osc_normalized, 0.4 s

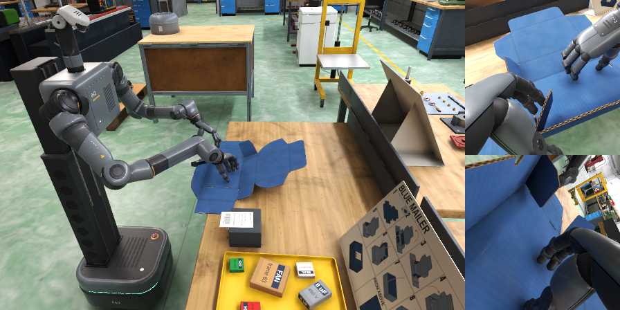R 631 -17 21, 36 1 -93, 12 99 5, 56, tips 17 10 124, 27 82 125, 6 83 124, -16 84 121. L 514 142 66, -1 -40 -92, -100 4 0, 63, tips 17 -7 124, 27 -87 125, 6 -86 125, -16 -86 121. Base. Camera 764 -1158 843, -8 84 -53, 100 8 -4

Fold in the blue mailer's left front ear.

[-0.002, -0.001, 0.003, -0.026, 0.004, -0.001, 0.15, 0.000, 0.000, 0.000, 0.000, 0.008, -0.008, 0.000, 0.000, 0.000, 0.000, 0.000, 0.000, 0.048, 0.146, 0.016, 0.000, 0.000, 0.000, -0.30, 0.000, 0.000, 0.000, 0.001, 0.006, 0.000, 0.000, 0.000, 0.000, 0.000, 0.000, 0.000, 0.000, 0.000, 0.000]
